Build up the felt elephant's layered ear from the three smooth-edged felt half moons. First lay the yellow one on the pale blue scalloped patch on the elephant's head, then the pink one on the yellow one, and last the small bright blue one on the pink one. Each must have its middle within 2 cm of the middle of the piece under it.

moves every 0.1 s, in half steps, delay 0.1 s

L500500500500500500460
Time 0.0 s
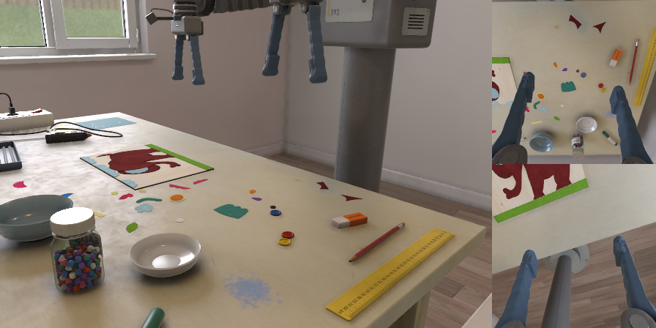C518 R462532538500600500448500585124e465473621 L522519438500600500552500415124e602470419

L509510494495516504460
L520524482486542510460
L534540472476566516500
L540546466471580517460
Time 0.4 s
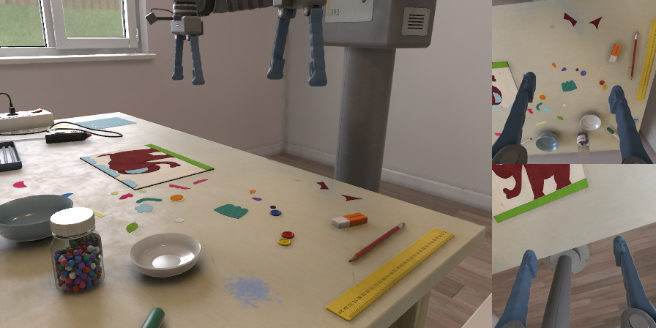C518 R462532538500600500448500585124e465473621 L524521436497600496541498409111e604471419

L544548464466584517460
L544548464463586515460
L545548462459584510500
L545548462455584508500
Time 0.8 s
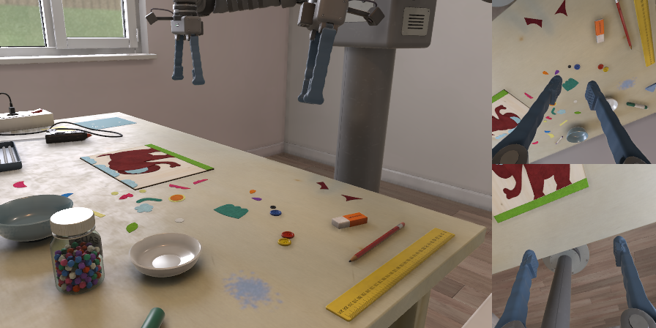C518 R462532538500600500448500585124e465473621 L531529430483597483498482402041e619479419

L544548464453584504500
L544548464450582502500
L544548464446580500500
L545548465444578496500
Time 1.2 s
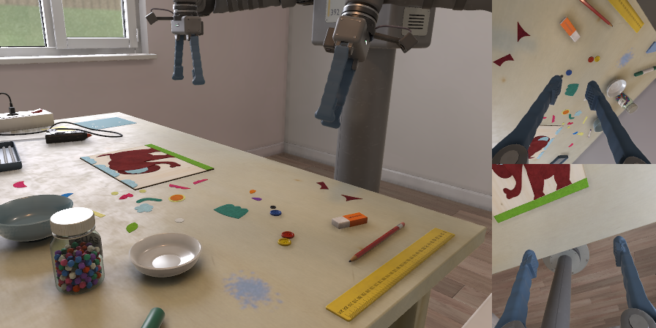C518 R462532538500600500448500585124e465473621 L538537424469590469457458420041e636481421

L545546465440576494500
L545546465438574490500
L545546465436572489500
L544546464434568485500
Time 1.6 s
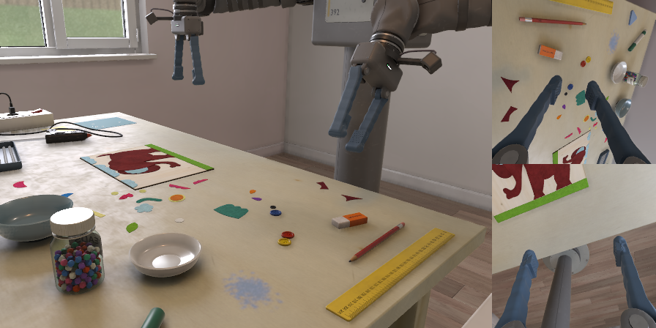C518 R462532538500600500448500585124e465473621 L545545419457579457430441461041e650477424

L544546466431564483500
L544546466429562482500
L545546465425558480500
L545546465425556477500
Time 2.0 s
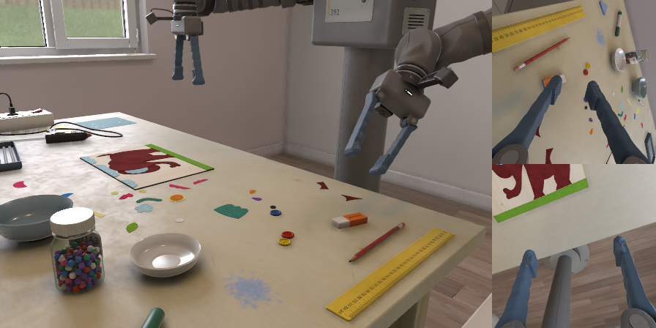C518 R462532538500600500448500585124e465473621 L552552413447565446419443511041e658472427

L546546467423552476500
L546544467422548473500
L545544469421542472500
L543544468419538471500
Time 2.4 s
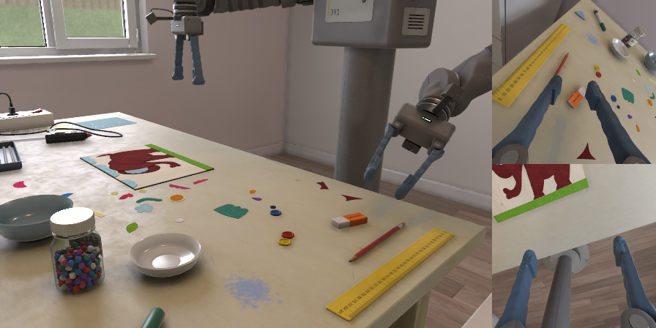C518 R462532538500600500448500585124e465473621 L560560407438549438422468554041e661473428

L535536474434530478500
L521522485457518485500
hold
hold
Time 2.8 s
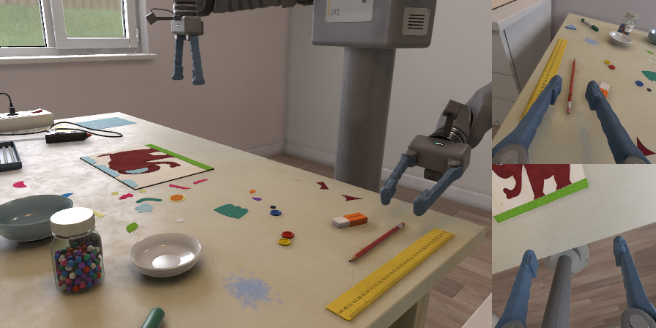C518 R462532538500600500448500585124e465473621 L565565403433535434429498571041e660479429

hold
hold
L500508500500500500479
L499518502
L499528502
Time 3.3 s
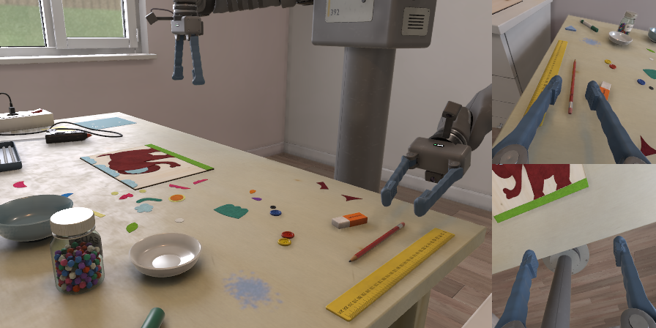C518 R462532538500600500448500585124e465473621 L565565403433534434430500571041e660480429

L497532501
L498534499
L500532500
L501526498
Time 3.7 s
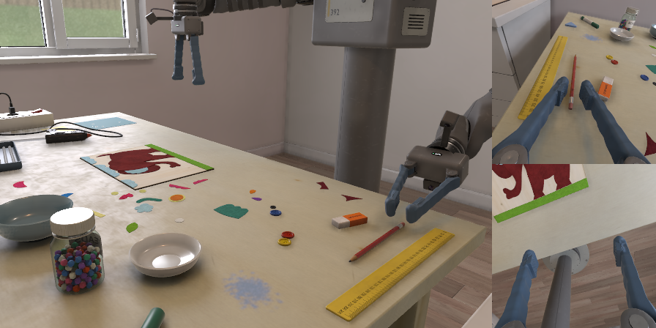C518 R462532538500600500448500585124e465473621 L565570403433534434430500571020e659484429

L500520500
L500512500
hold
hold
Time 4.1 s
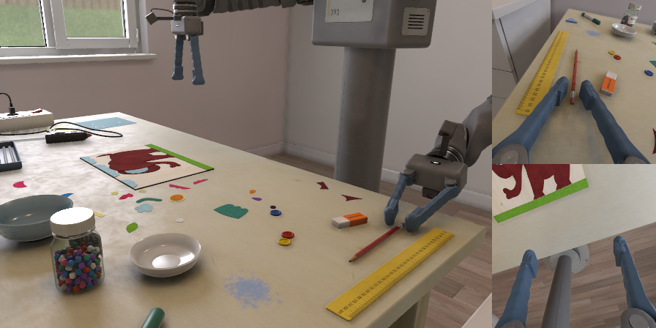C518 R462532538500600500448500585124e465473621 L565574403433534434430500571020e658487430

hold
L500504500
L500506500
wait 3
L500506500501502498490
L500506500501502498490
L500506500502500501490
L500506500502500501500
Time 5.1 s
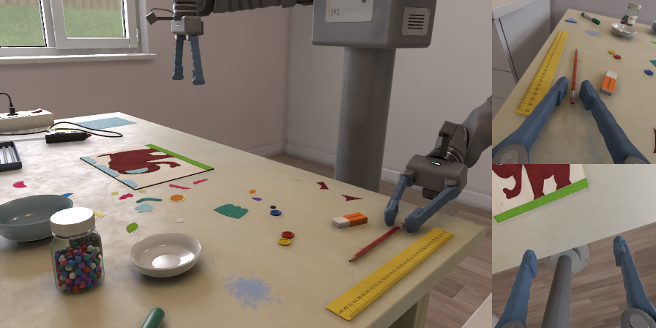C518 R462532538500600500448500585124e465473621 L565574403433534434430500572020e658487430

hold
L500506500501500498491
hold
hold
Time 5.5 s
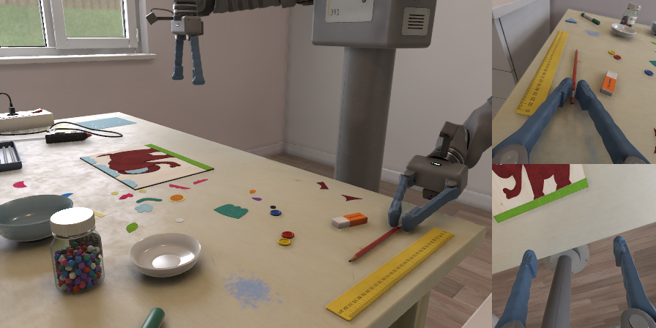C518 R462532538500600500448500585124e465473621 L565574403433533434430500572006e658487430

hold
hold
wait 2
L501474503
L498442503
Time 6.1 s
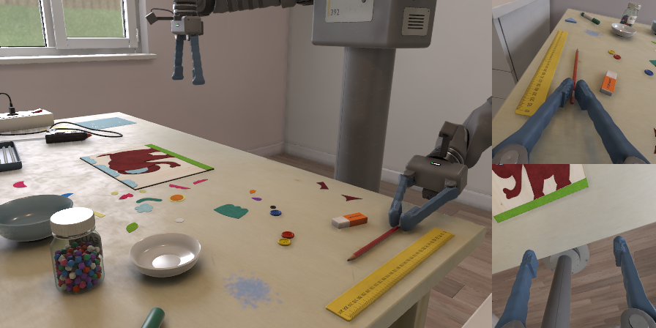C518 R462532538500600500448500585124e465473621 L565574403433534434430500572004e658487430

L480406509
L459394517
L426408532500502500500
L402434545501506498500
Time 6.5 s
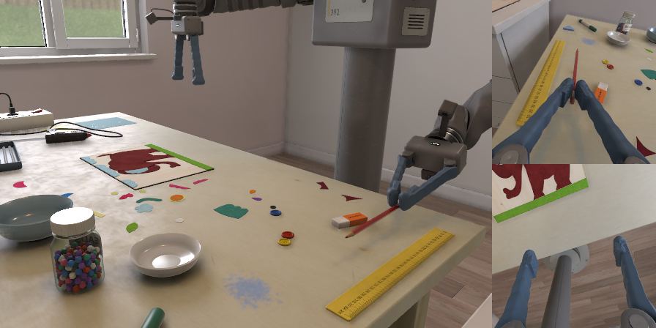C518 R462532538500600500448500585124e465473621 L562563404433535434430500571004e660479429

L380462553502510497500
L373480558503514495500
L369492560503518495500e434566492
L368494562504518493500
